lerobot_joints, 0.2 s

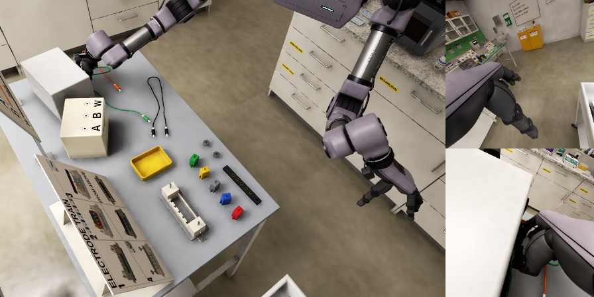R joints 10 37 55 5 -65 110, 393 -699 48, 26 3 -96, -38 -92 -13, 3, tips 16 32 108, 22 55 110, 5 45 64, -12 43 57, -28 40 52. L joints 28 3 94 -48 -109 83, 512 424 324, 21 20 -96, 22 -96 -16, 96, tips 15 12 123, 26 -105 124, 5 -106 125, -16 -106 122, -40 -102 103. Torso joints 655. Base. Camera 1057 148 1012, -56 -18 -81, -47 87 13
{"right_j1.pos": 9.8, "right_j2.pos": 36.9, "right_j3.pos": 55.3, "right_j4.pos": 4.8, "right_j5.pos": -64.6, "right_j6.pos": 109.5, "right_grip.pos": 3, "right_thumb_x.pos": 16.4, "right_thumb_y.pos": 32.3, "right_thumb_z.pos": 108.3, "right_index_x.pos": 21.6, "right_index_y.pos": 55.0, "right_index_z.pos": 110.4, "right_middle_x.pos": 5.0, "right_middle_y.pos": 44.7, "right_middle_z.pos": 63.9, "right_ring_x.pos": -11.8, "right_ring_y.pos": 43.0, "right_ring_z.pos": 57.0, "right_little_x.pos": -27.6, "right_little_y.pos": 39.6, "right_little_z.pos": 51.8, "left_j1.pos": 28.3, "left_j2.pos": 3.1, "left_j3.pos": 94.1, "left_j4.pos": -48.5, "left_j5.pos": -109.4, "left_j6.pos": 82.8, "left_grip.pos": 100, "left_thumb_x.pos": 15.0, "left_thumb_y.pos": 12.0, "left_thumb_z.pos": 123.1, "left_index_x.pos": 25.9, "left_index_y.pos": -105.4, "left_index_z.pos": 124.4, "left_middle_x.pos": 5.0, "left_middle_y.pos": -106.2, "left_middle_z.pos": 125.3, "left_ring_x.pos": -16.1, "left_ring_y.pos": -106.4, "left_ring_z.pos": 121.7, "left_little_x.pos": -39.7, "left_little_y.pos": -102.0, "left_little_z.pos": 103.2, "t1.pos": 655.0, "forward.pos": 0.0, "left.pos": 0.0, "turn_left.pos": 0.0}

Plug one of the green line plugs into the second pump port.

{"right_j1.pos": 9.9, "right_j2.pos": 36.8, "right_j3.pos": 55.2, "right_j4.pos": 4.6, "right_j5.pos": -64.6, "right_j6.pos": 109.6, "right_grip.pos": 0, "right_thumb_x.pos": 18.5, "right_thumb_y.pos": 38.0, "right_thumb_z.pos": 105.7, "right_index_x.pos": 21.5, "right_index_y.pos": 49.3, "right_index_z.pos": 106.8, "right_middle_x.pos": 5.0, "right_middle_y.pos": 44.7, "right_middle_z.pos": 63.6, "right_ring_x.pos": -11.6, "right_ring_y.pos": 42.6, "right_ring_z.pos": 56.4, "right_little_x.pos": -27.8, "right_little_y.pos": 39.5, "right_little_z.pos": 51.8, "left_j1.pos": 28.4, "left_j2.pos": 3.1, "left_j3.pos": 94.0, "left_j4.pos": -48.5, "left_j5.pos": -109.4, "left_j6.pos": 82.8, "left_grip.pos": 100, "left_thumb_x.pos": 15.0, "left_thumb_y.pos": 11.9, "left_thumb_z.pos": 123.1, "left_index_x.pos": 25.9, "left_index_y.pos": -105.4, "left_index_z.pos": 124.4, "left_middle_x.pos": 5.0, "left_middle_y.pos": -106.2, "left_middle_z.pos": 125.3, "left_ring_x.pos": -16.1, "left_ring_y.pos": -106.4, "left_ring_z.pos": 121.7, "left_little_x.pos": -39.7, "left_little_y.pos": -102.0, "left_little_z.pos": 103.2, "t1.pos": 655.0, "forward.pos": 0.1, "left.pos": 0.0, "turn_left.pos": 0.0}
